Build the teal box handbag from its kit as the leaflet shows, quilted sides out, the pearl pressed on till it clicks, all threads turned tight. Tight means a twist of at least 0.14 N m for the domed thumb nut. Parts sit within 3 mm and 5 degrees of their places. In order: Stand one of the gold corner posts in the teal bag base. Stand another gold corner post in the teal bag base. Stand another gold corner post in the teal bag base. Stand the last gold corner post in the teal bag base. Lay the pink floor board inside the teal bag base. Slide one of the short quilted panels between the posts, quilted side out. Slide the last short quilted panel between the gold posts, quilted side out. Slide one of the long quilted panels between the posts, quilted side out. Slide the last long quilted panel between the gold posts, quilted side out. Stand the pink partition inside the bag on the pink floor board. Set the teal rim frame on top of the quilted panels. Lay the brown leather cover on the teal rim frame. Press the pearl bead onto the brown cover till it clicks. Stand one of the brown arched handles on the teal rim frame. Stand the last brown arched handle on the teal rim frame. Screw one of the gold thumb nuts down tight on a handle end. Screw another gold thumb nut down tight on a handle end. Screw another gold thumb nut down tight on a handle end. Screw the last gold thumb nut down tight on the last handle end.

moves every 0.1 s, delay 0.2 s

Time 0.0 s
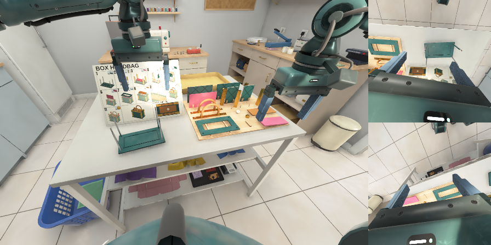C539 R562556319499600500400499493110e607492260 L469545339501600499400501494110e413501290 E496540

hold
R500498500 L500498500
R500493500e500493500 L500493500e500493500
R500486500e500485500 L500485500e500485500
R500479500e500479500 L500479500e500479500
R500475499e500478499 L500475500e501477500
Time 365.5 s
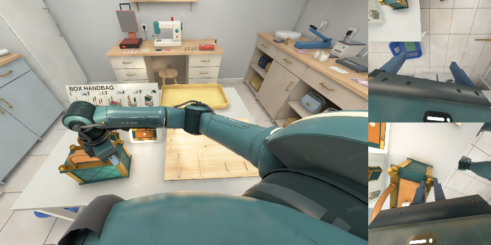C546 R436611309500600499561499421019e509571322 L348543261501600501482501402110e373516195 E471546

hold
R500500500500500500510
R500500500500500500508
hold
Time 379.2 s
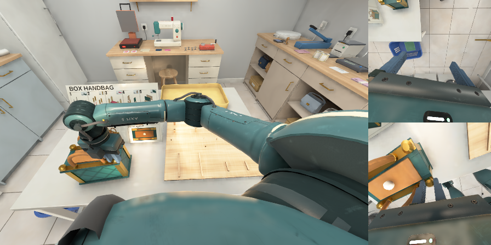C546 R436611309500600499599500486021e510565325 L348543261501600501482501402110e373516196 E471546

hold
R500500500500500500510
R500500500500500500508
hold
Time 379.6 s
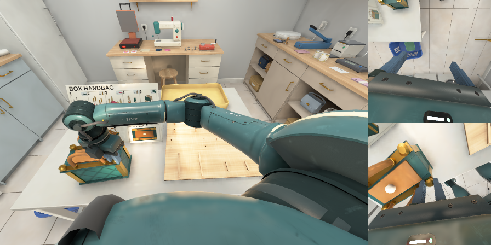C546 R436611309500600499598500479021e510566325 L348543261501600501482501402110e373516196 E471546

hold
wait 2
R500498500
R500493500e499500499
R500482500e498492502
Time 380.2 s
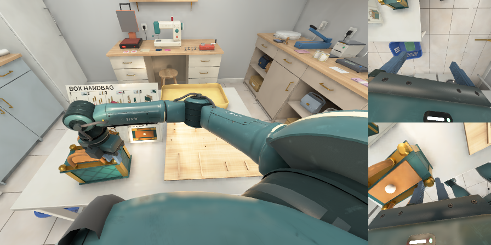C546 R436611309500600499598500479029e510566325 L348543261501600501482501402110e373516196 E471546

R500473500500500500531e498479507
R500463501e497466510
R502458501e499457511
R508456505e505455512
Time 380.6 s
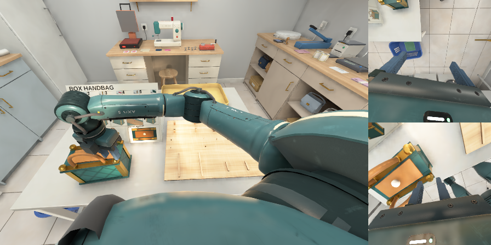C546 R436602309500600499598500479038e509562326 L348543261501600501482501402110e373516196 E471546

R516457510e513457513
R527464517e527467516
R538473524e539472517 Le501496500
R546484529e548482517
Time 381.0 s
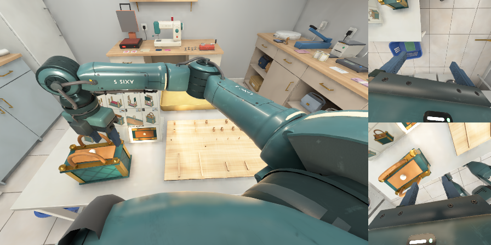C546 R441584312500600499598500479060e512544331 L348543261501600501482501402110e373516196 E471546

R550492530
R551499530
R548500530
R540501525
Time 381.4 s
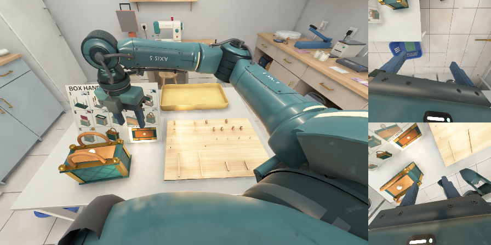C546 R461578324499600499598501479060e531536338 L348543261501600501482501402110e373515195 E471546

R531500519
R519500511
R509500506
R503500502
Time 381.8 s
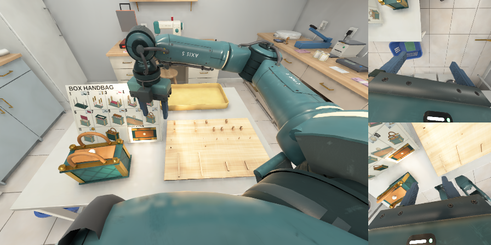C546 R476578334499600499598501479060e549537339 L348543261501600501482501402110e373515195 E471546

hold
hold
hold
hold
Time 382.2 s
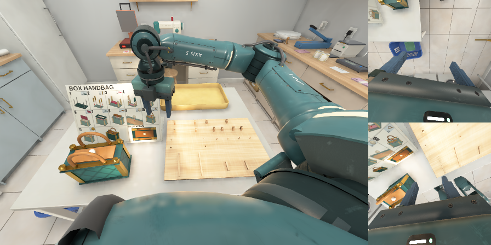C546 R478578334500600499598500479060e552537339 L348543261501600501482501402110e373515195 E471546

hold
hold
hold
hold
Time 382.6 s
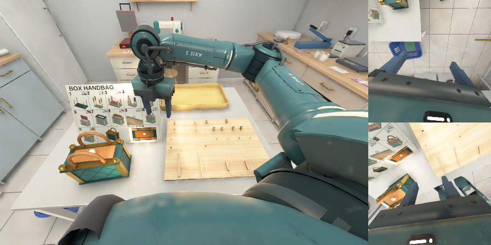C546 R478578334500600499598500479060e552537339 L348543261501600501482501402110e373515195 E471546

hold
hold
hold
hold
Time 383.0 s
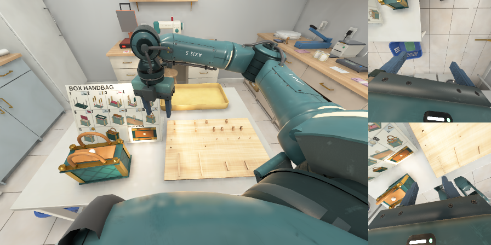C546 R478578334500600499598500479060e552537339 L348543261501600501482501402110e373515195 E471546

done
